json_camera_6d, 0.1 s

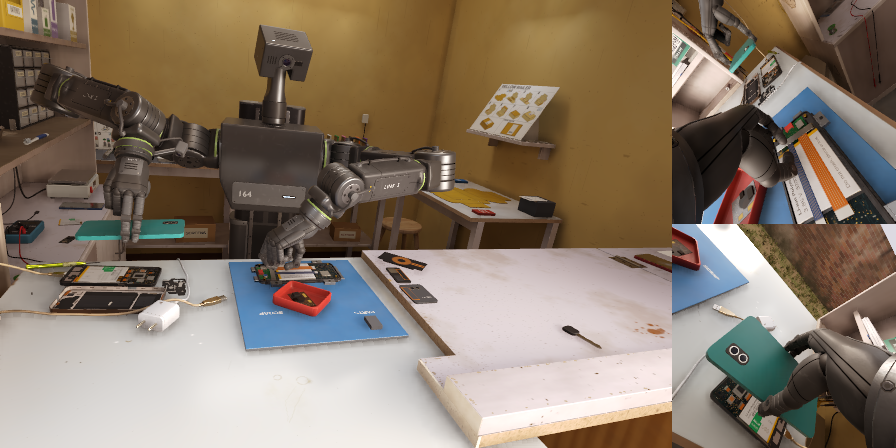R -348 5 737, -19 94 27, 30 32 -90, 72, tips 13 -2 105, 19 82 105, 5 82 106, -9 36 47, -19 35 43. L -108 89 828, -12 94 31, 94 0 35, 4, tips 14 -27 93, 15 -51 93, 5 -36 56, -8 -34 50, -18 -34 45. Base. Camera 375, 12 -94 -31
{"right": {"position": [-0.348, 0.005, 0.737], "rotation": [0.935, 0.090, 0.343, 0.299, 0.321, -0.899], "gripper": 0.072, "thumb": [0.013, -0.002, 0.105], "index": [0.019, 0.082, 0.105], "middle": [0.005, 0.082, 0.106], "ring": [-0.009, 0.036, 0.047], "little": [-0.019, 0.035, 0.043]}, "left": {"position": [-0.108, 0.089, 0.828], "rotation": [-0.332, -0.330, 0.884, 0.936, 0.004, 0.353], "gripper": 0.004, "thumb": [0.014, -0.027, 0.093], "index": [0.015, -0.051, 0.093], "middle": [0.005, -0.036, 0.056], "ring": [-0.008, -0.034, 0.050], "little": [-0.018, -0.034, 0.045]}, "base": [0.000, 0.000, 0.000]}

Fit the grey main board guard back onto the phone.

{"right": {"position": [-0.348, 0.004, 0.737], "rotation": [0.935, 0.091, 0.344, 0.299, 0.320, -0.899], "gripper": 0.057, "thumb": [0.014, 0.033, 0.103], "index": [0.018, 0.064, 0.106], "middle": [0.005, 0.065, 0.104], "ring": [-0.009, 0.036, 0.046], "little": [-0.018, 0.035, 0.043]}, "left": {"position": [-0.054, 0.086, 0.820], "rotation": [-0.331, -0.330, 0.884, 0.936, 0.005, 0.352], "gripper": 0.034, "thumb": [0.013, -0.007, 0.094], "index": [0.013, -0.072, 0.094], "middle": [0.005, -0.037, 0.061], "ring": [-0.008, -0.034, 0.055], "little": [-0.018, -0.033, 0.049]}, "base": [0.000, 0.000, 0.000]}
